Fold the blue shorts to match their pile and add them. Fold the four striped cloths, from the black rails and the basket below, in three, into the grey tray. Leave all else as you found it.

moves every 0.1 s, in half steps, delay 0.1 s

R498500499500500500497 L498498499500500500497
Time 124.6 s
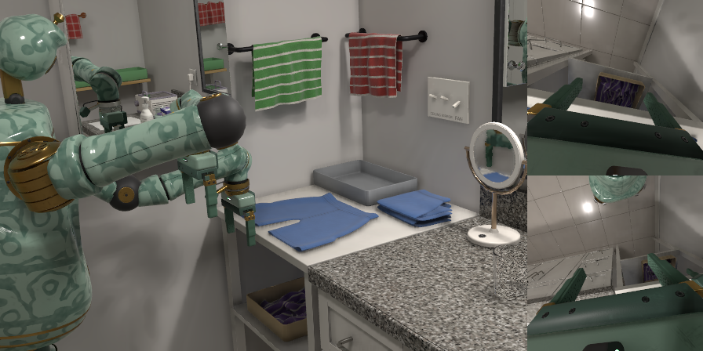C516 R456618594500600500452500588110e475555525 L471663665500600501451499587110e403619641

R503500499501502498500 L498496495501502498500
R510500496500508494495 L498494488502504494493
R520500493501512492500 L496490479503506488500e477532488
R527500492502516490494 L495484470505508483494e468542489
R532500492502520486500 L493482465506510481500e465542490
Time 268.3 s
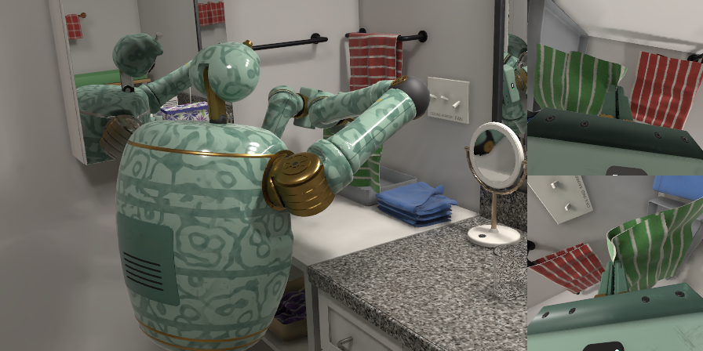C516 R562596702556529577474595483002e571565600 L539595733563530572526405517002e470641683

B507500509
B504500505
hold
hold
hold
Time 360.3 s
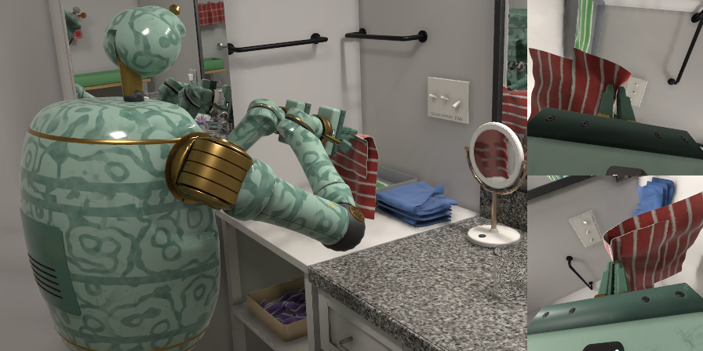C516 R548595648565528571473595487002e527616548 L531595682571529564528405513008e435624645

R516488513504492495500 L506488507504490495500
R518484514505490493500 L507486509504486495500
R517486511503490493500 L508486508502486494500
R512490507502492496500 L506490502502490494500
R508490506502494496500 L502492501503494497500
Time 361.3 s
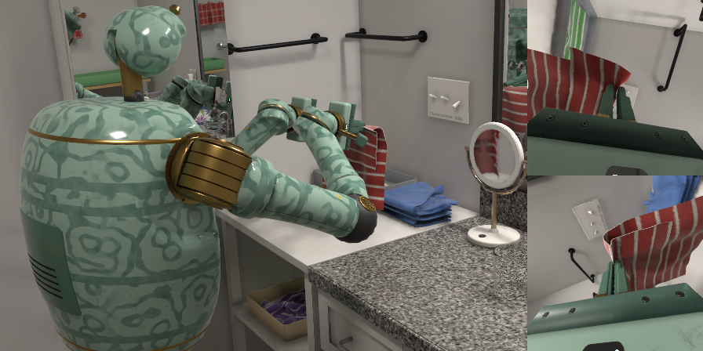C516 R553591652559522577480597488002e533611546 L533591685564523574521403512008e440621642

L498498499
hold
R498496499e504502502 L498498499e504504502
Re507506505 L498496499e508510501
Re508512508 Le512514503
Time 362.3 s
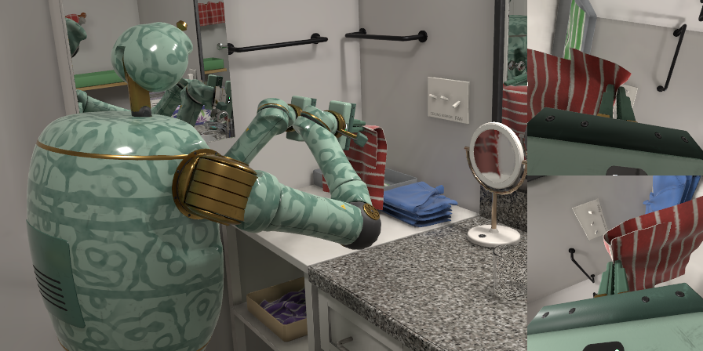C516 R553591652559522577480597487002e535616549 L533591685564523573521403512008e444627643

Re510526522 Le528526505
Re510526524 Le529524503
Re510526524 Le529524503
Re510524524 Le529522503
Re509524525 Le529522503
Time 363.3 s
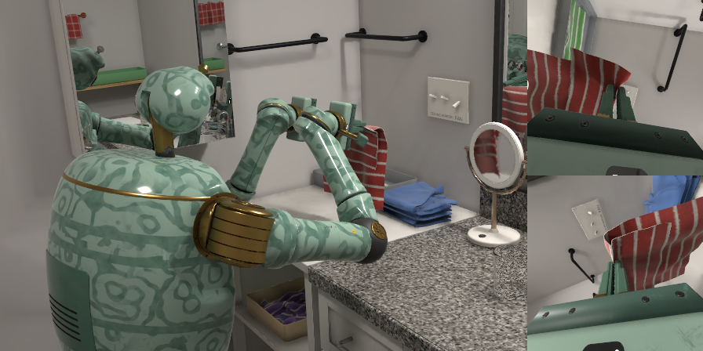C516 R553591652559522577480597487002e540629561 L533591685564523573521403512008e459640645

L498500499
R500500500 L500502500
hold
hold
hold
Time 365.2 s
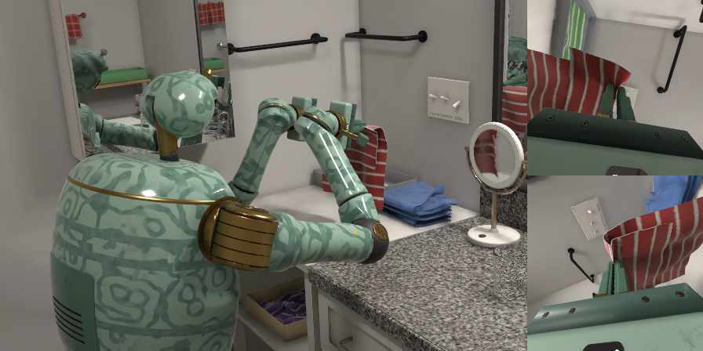C516 R554591654559522578480597487002e541630564 L534591686563523574521403512008e462641646

B511501505
B513501507
B514501507
B516501507
B517501508
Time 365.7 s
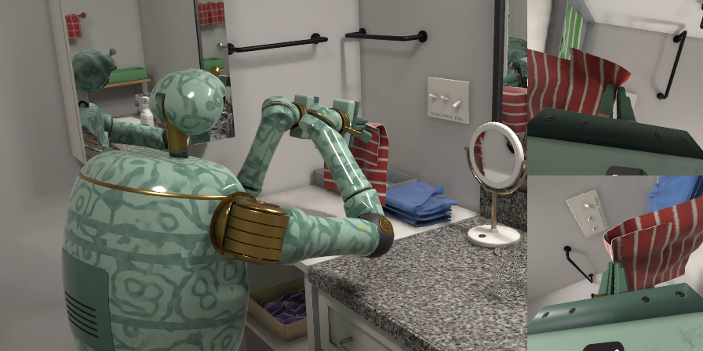C516 R556591662557522579480597487002e545631571 L535591694562523575521403513008e464641652

B518501509
B519502509
B520502510
L498498499 B520501510
B520501510
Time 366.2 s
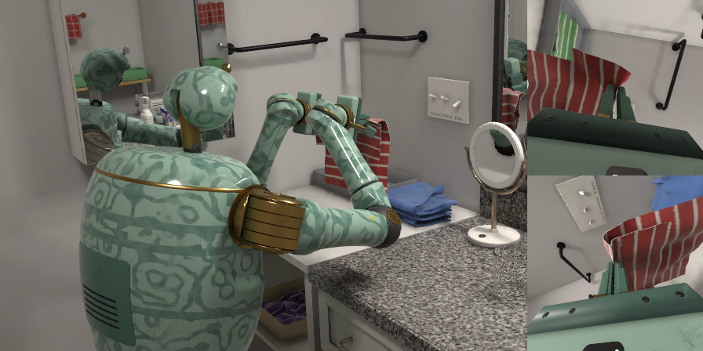C516 R559591674554522581481597486002e551630583 L537591706559523577521403514008e467641661

B521502510
B521502510
B521502510
B521502510
B520501510
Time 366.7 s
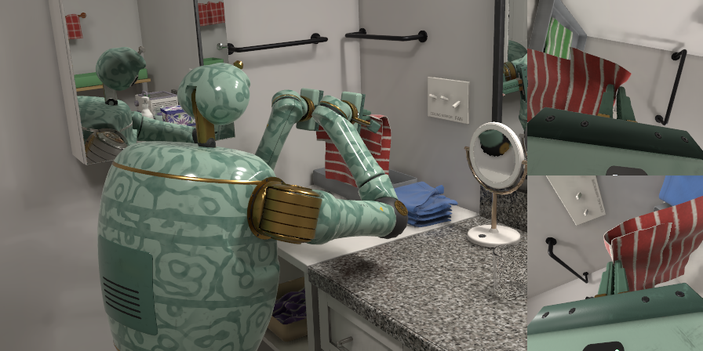C516 R562591688551522583481597486002e557631596 L539591718556523580520403514008e471641671

B519501509
B518502509
B517501508
B515501508
B514501507
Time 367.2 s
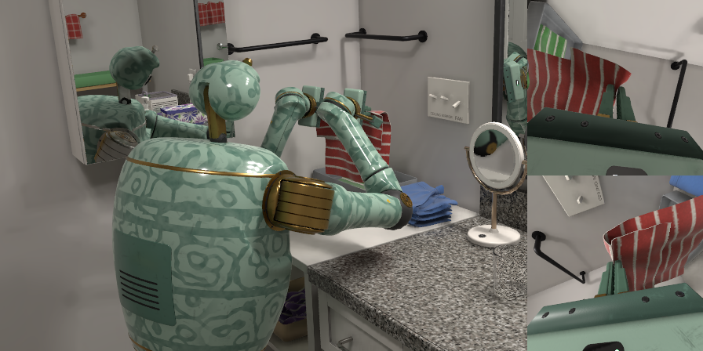C516 R564591700548522585482597485002e563631609 L540591729553523581519403515008e473641680

B513501506
B511501505
B509501504
B507500504
B505500503
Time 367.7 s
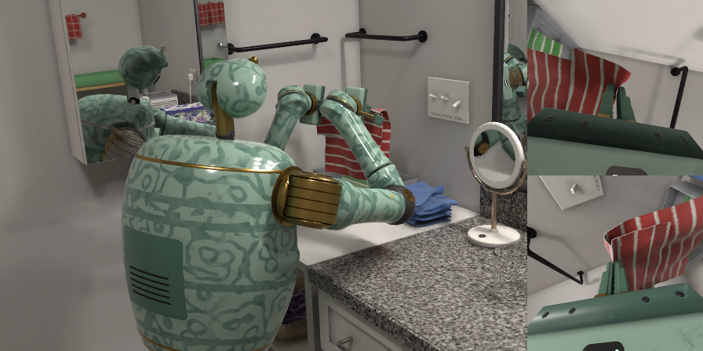C516 R565591707546522586482597485002e566631616 L540591736551523583519403515008e475641686

R499498497 B503500502
hold
hold
hold
hold
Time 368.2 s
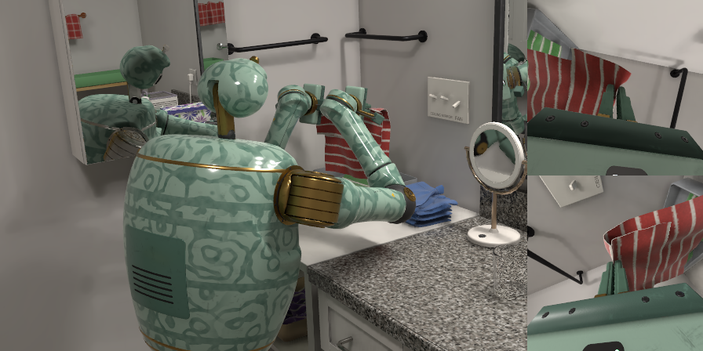C516 R565591708546522586482597485002e567631618 L540591737551523583519403515008e475641687

hold
hold
hold
hold
hold
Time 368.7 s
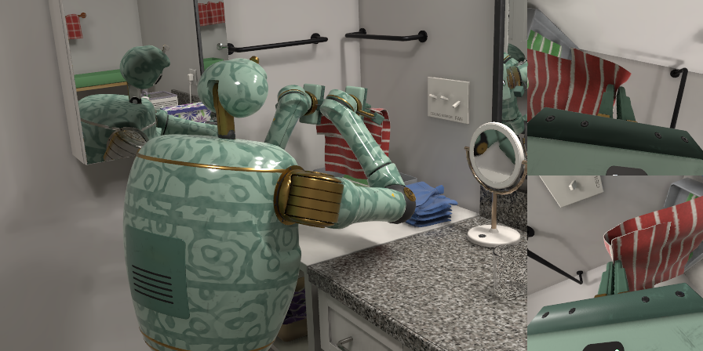C516 R565591708546522586482597484002e567631618 L540591737551523583519403515008e475641687

hold
hold
hold
hold
hold
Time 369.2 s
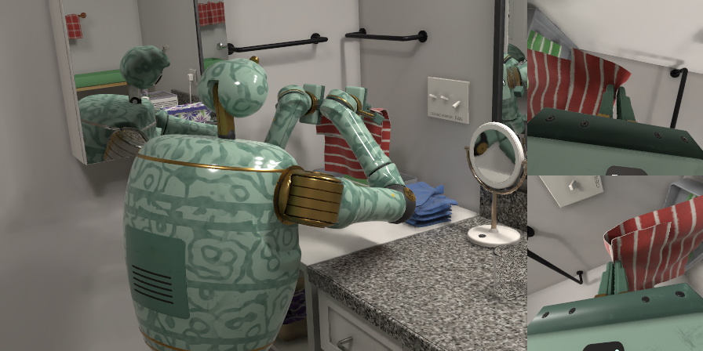C516 R565591708546522586482597484002e567631618 L540591737551523583519403515008e475641687

R499498502501502498500 L500500504
R500500506501506498500 L504500510501502498500
R498500510501510498500 L508500516503504497500
R498500514502512496500 L509500521503506497500
R499502517502512494500 L509502525504506495500
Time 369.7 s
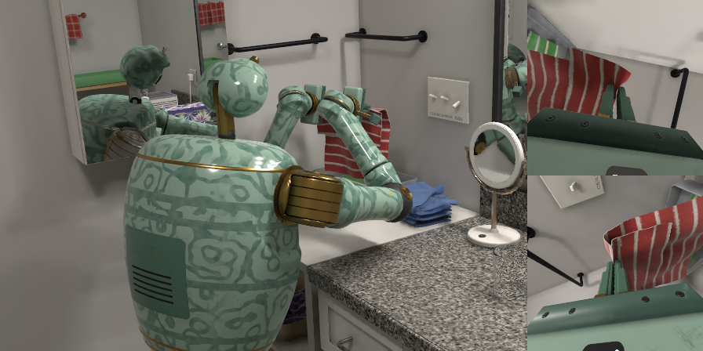C516 R565591710551521584482597486002e565630620 L541591740553522582518403514008e474641688

R499502519503512497500 L509500525504506495500
R498502521503512497500 L508502527503506497500
R497500523502510496500 L505500530502506496500
R494500526502508496500 L504500532502506496500
R496500526502508496500 L502500531503506497500
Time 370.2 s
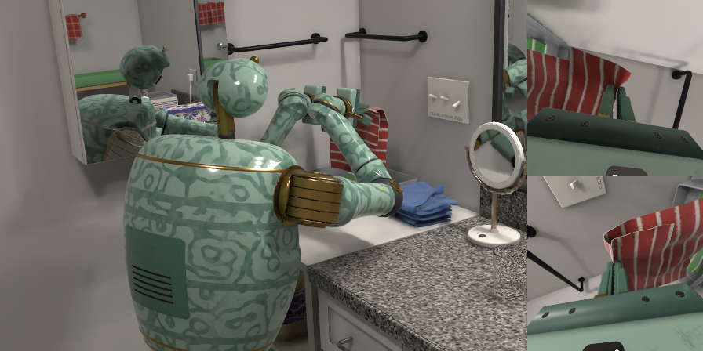C516 R565592716560518578485598489002e560628624 L544592748558518580515402511008e469640694

R496500526502506496500 L502502531503504497500
R496502524502506496500 L503502529502504496500
R499504517503506499500 L504504521501504498500
R502506512500506500500 L503506514500504500500
R501514507499504502500 L505512509499504502500
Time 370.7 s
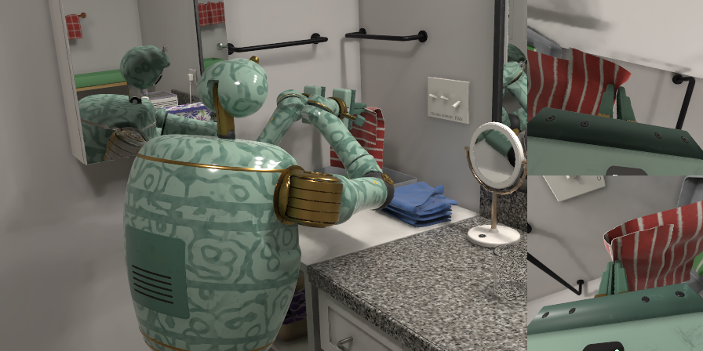C516 R564593723565515574486599492002e556625628 L545593756561515578514401509008e464638698

R502522505498502504500 L506522507498502504500
R502528505498500504500 L505528504498502504500
R503528503498500504500 L503530503498502504500
R502524501498502504500 L502526501498500504500
R500520500 L501518498
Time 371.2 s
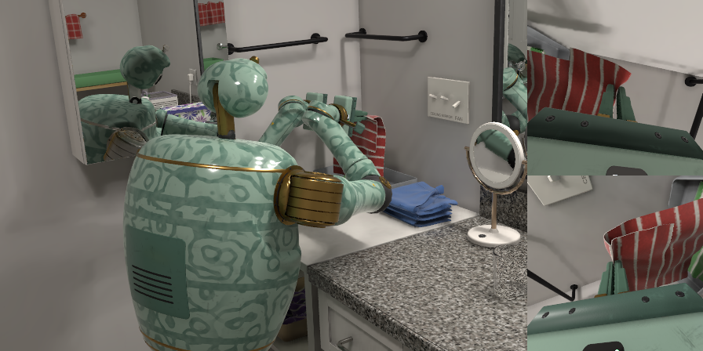C516 R565600724566519573483598490002e555627628 L546600758562519576517402510008e462640698

L501508498
R501502498
hold
hold
hold
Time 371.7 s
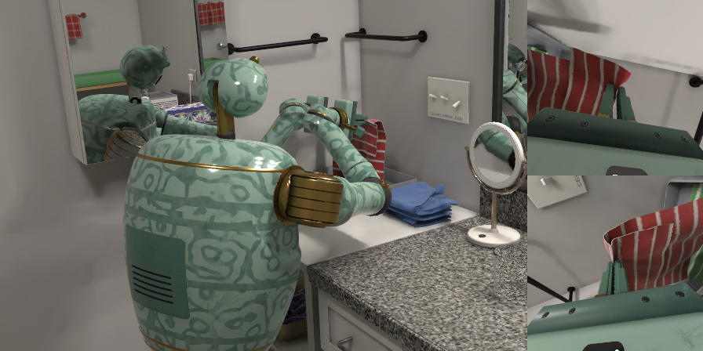C516 R565602725566519572482598490002e554628628 L546602758562519576518402510008e462641698

hold
hold
hold
hold
R491502496499500502500 L491502496499500502500
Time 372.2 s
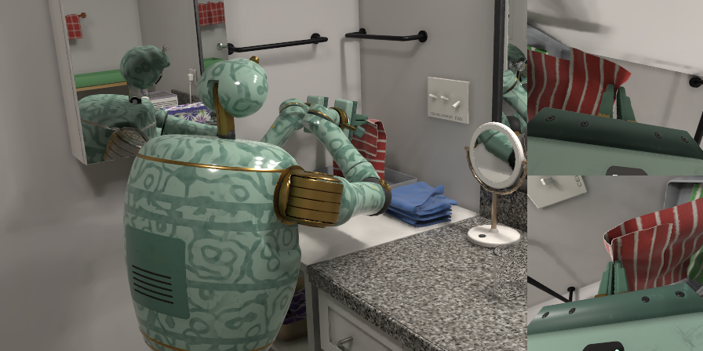C516 R565602725566519572482598490002e554628628 L546602758562519576518402510008e462641698

R486506492 L485506494
R490514494497500503500 L490514494498500504500
R499522497496500505500 L499522497498500506500
R509526504 L510524502
R516524509 L517526507
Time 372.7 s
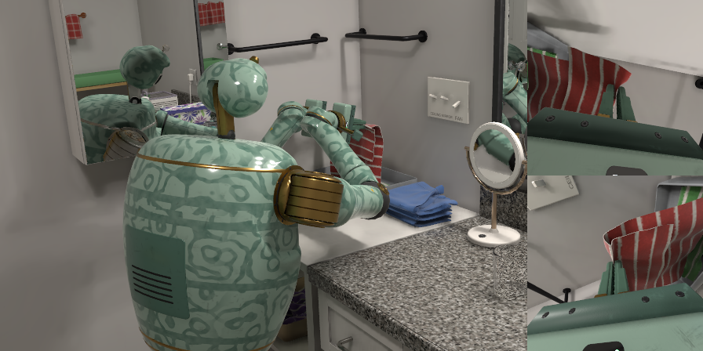C516 R564606724565523572479597488002e553631628 L545606758561522576521403511008e461643698

R520524510 L520526510
R520524510e515498491 L520524510
R520524510 L520524508
R520524510 L520524508499500502500
R521524511499500502500 L521524511
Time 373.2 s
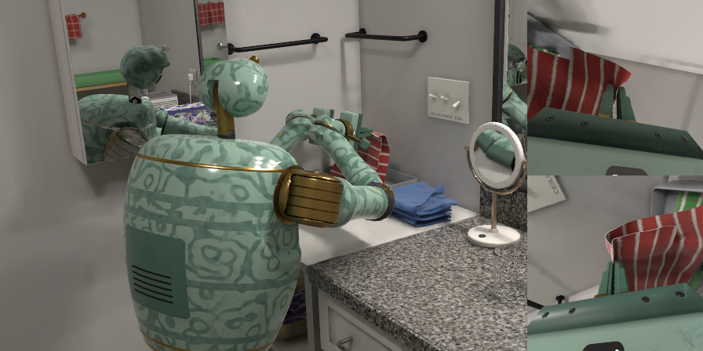C516 R570613727566523572479597488002e556631626 L551614761561522576521403512008e461643697

R521524511 L521524511
R520522510 L520522510
R520524510 L520522508497502501500
R520522510499500502500 L522522509
R521522511 L522522509
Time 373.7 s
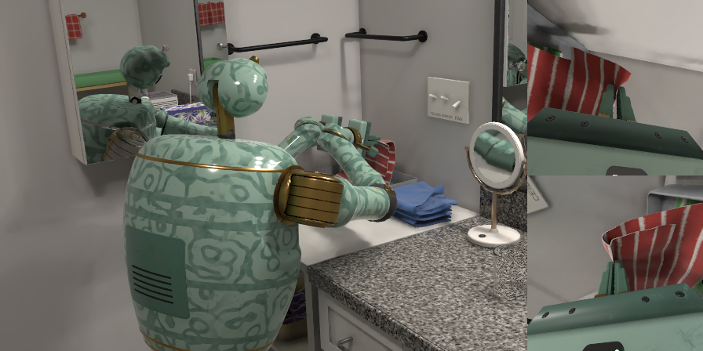C516 R576621730566524572478597488002e557631625 L557620764561524575522403513008e464641696

R521522511 L521522511
R521522511 L521522511
R523522512499498502500 L521522511499500502500
R523520512 L522520509
R521518511 L522518509
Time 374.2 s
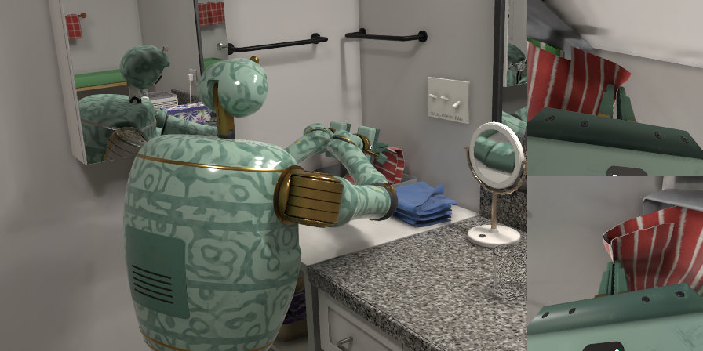C516 R582627734565526572476596487002e558631625 L563627768561525575523404513008e468638696

R518518510 L520518510
R514514508 L516512509
R511508505 L511508505499500502500
hold
L501500498
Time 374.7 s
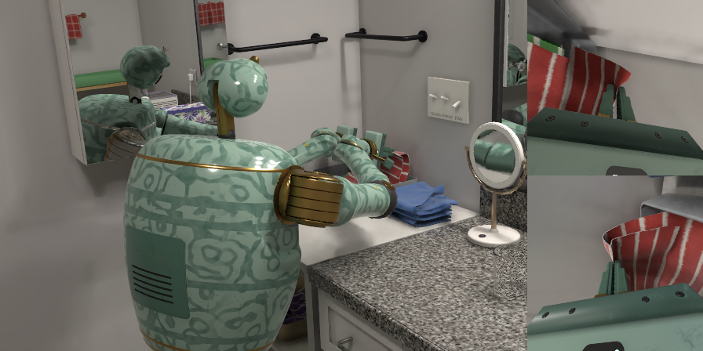C516 R587631736565526572476596487002e557629626 L568631770561526575524404514008e472633695

hold
hold
hold
R496506498497500503500 L496504498499500502500
R494514498495500507500 L494512498498500506500
R492518494494500510500 L492520494495500511500
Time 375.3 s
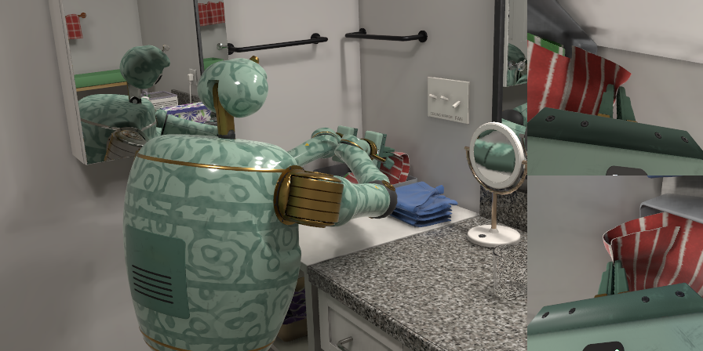C516 R586632736564527572475596486002e557629626 L568632770561527575525404514008e472633694

R488524493493500512500 L489524491492500514500
R484526491491500516500 L485526489490500518500
R482528490489500521500 L482528490490500520500
R480526490488500523500 L482526490486500522500
R481526488486500524500 L481526488486500524500
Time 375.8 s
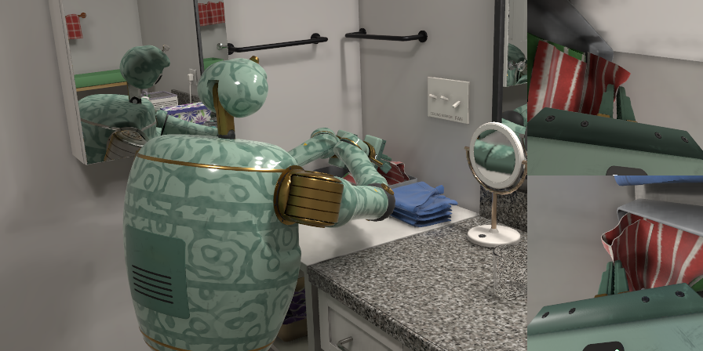C516 R583639735560541569462590479002e556631626 L564639768556540572538410521008e472634694

R479526487486500524500 L478524486487500525500
R478526486486500524500e496496505 L477524488487500525500
R476526486486500524500 L477524488486500524500
R478524486486500524500 L476524486486500524500
R476522486486500522500 L476522486489500521500
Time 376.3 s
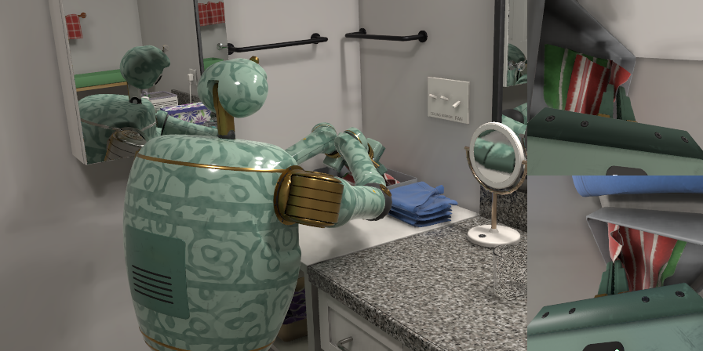C516 R577646731548562562443576468002e554631627 L559646765544561566557424532008e474632694

R476520486490500518500 L476520486490500518500
R478520486493500512500 L476520486492500514500
R478520486494500508500 L476520486494500508500
R478518486497500507500 L477520488496498505500
R479516489498500506500 L479516489498498506500
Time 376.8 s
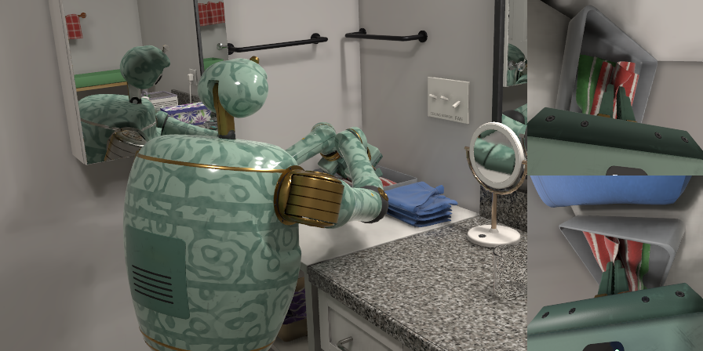C516 R571653728538574556433563462002e552633628 L552653761534572560568437537008e473634693

R485512489498500504500 L484512491498500506500
R488508493498500504500 L488508493
hold
hold
hold
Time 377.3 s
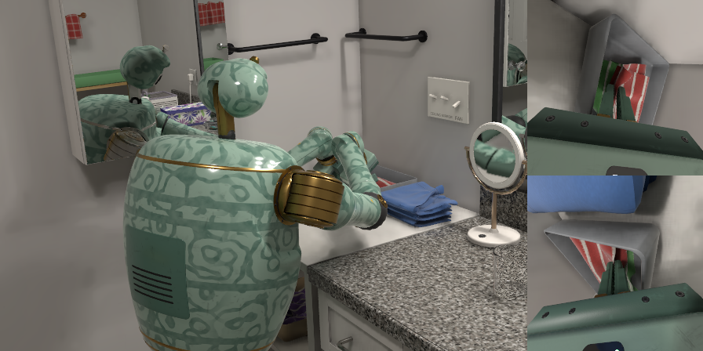C516 R567656726535576555430560461002e551636627 L548656759532574559570440539007e471638692

hold
R498498499
hold
R498498499
R498498499
R498498499
R498498499
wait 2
R498498499 L498498499
R498498499500500500510 L496498498500500500505
R500496500500500500506 L497498501
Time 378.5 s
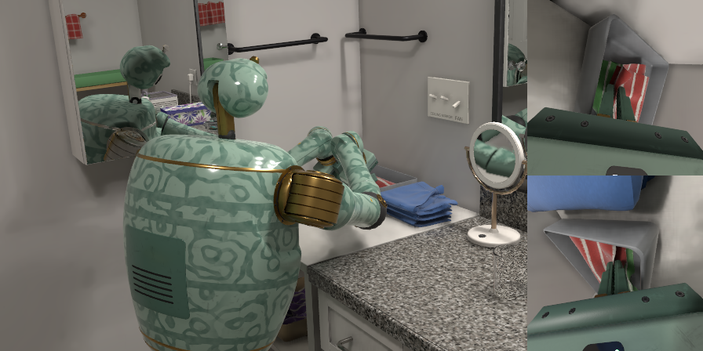C516 R567656726535576555430560461003e551636627 L548656759532574559570440539009e471638692

R502496501 L502496501500500500504
R504494502500500500508 L504494502
R504494502 L502494501
R500492500 L498492499
R497490497 L497490497
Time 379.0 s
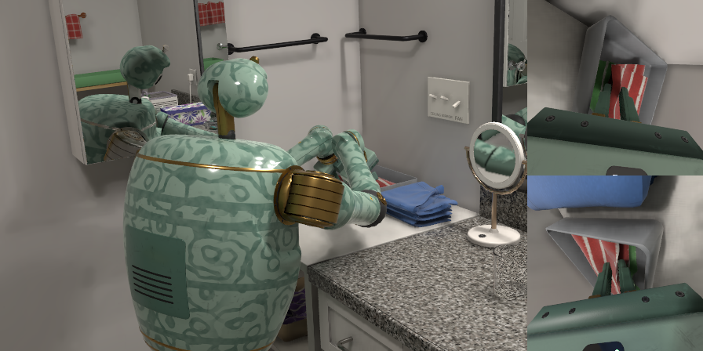C516 R568655726535576555430560461014e551635627 L549655760532575559570440539017e472637693

R493484495 L493484495
R492482494 L492480494
R490478494 L489478495
R490478494 L489480495
R492482494 L493484495
